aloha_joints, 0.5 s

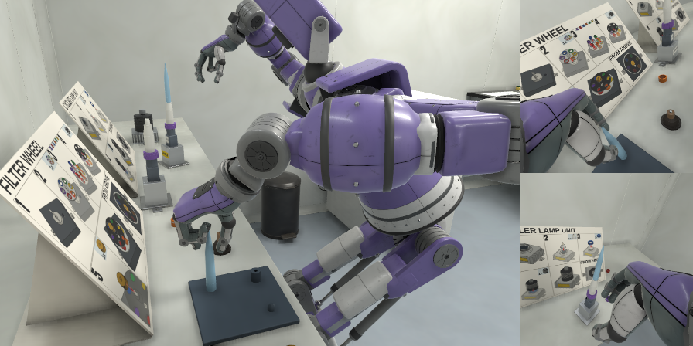R joints 152 89 -68 134 -90 102 -96, 387 -317 287, 19 26 -95, 82 -58 0, 44, tips 15 17 125, 24 76 125, 6 76 125, -10 40 66. L joints 105 112 -72 132 103 -47 6, 372 340 99, -5 -19 -98, -97 26 0, 14, tips 15 -26 124, 15 -67 125, 6 -43 75, -10 -40 66. Torso joints 295. Base. Camera 335 871 423, -8 -93 -36, -100 9 0
[1.829, 1.957, -1.253, 2.302, 1.790, -0.817, 0.110, 0.14, 0.015, -0.026, 0.124, 0.015, -0.067, 0.125, 0.006, -0.043, 0.075, -0.010, -0.040, 0.066, 2.661, 1.552, -1.193, 2.345, -1.563, 1.784, -1.683, 0.46, 0.015, 0.017, 0.125, 0.024, 0.076, 0.125, 0.006, 0.076, 0.125, -0.010, 0.040, 0.066, 0.295, 0.000, 0.000, 0.000]

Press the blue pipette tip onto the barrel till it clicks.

[1.829, 1.957, -1.253, 2.302, 1.790, -0.817, 0.110, 0.03, 0.015, -0.032, 0.124, 0.016, -0.057, 0.126, 0.006, -0.043, 0.075, -0.010, -0.040, 0.067, 2.661, 1.551, -1.193, 2.346, -1.564, 1.785, -1.682, 0.46, 0.014, 0.017, 0.125, 0.023, 0.077, 0.125, 0.006, 0.076, 0.125, -0.010, 0.041, 0.066, 0.295, 0.000, 0.000, 0.000]
